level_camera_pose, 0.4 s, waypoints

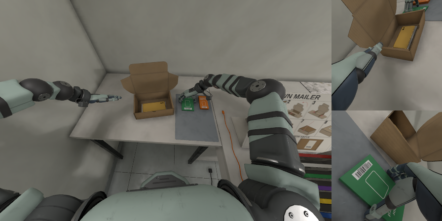R 147 576 483, 0 100 1, -100 0 7, 81, tips 12 -13 102, 17 91 103, 3 93 104, -11 92 101. L -286 460 332, 23 94 -23, -46 -11 -88, 24, tips 47 -87 62, 22 -120 81, 3 -128 86, -15 -121 82. Base. Head -5 54. Camera 1338, 0 81 58, 100 0 0
R537644371500600501400500507081t500500500i500500500m500500500r500500500 L429615333523594477454489412024t500500500i500500500m500500500r500500500 B500500500 E500500

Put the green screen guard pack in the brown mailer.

R537644371500600500400500506076t500509502i500492502m500493501r500491501 L428615333523595477454490412024i500499500m500501501
